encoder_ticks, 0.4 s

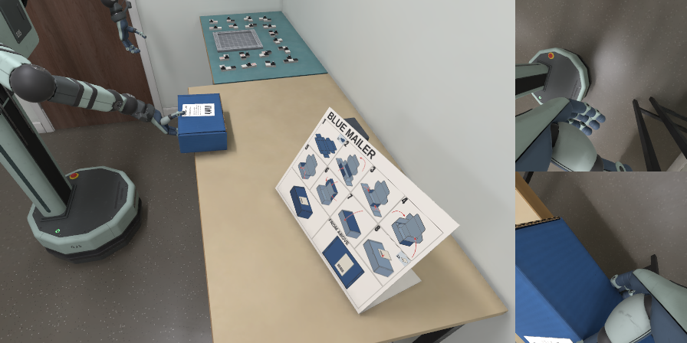R joints 78 47 60 95 3 42 111, 614 -250 832, 100 2 -1, -1 0 -100, 77, tips 13 -8 103, 17 84 106, 4 80 106, -10 80 104. L joints 123 69 46 124 52 2 128, 451 274 921, 78 -31 -55, 58 0 82, 60, tips 12 -3 105, 18 -76 105, 3 -75 106, -11 -76 102. Torso joints 748. Base. Camera 689 -1197 1511, 14 69 -71, 98 -20 1
2932,2582,2735,3125,2077,2526,3311,77,13,-8,103,17,84,106,4,80,106,-10,80,104,3445,2830,2573,3462,2636,2068,3510,60,12,-3,105,18,-76,105,3,-75,106,-11,-76,102,748,0,0,2048

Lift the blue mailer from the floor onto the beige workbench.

2908,2566,2717,3097,2026,2524,3294,63,14,24,105,17,64,108,4,65,105,-10,74,104,3445,2830,2573,3462,2636,2068,3509,60,12,-3,105,18,-75,105,4,-76,106,-11,-76,102,748,0,0,2048
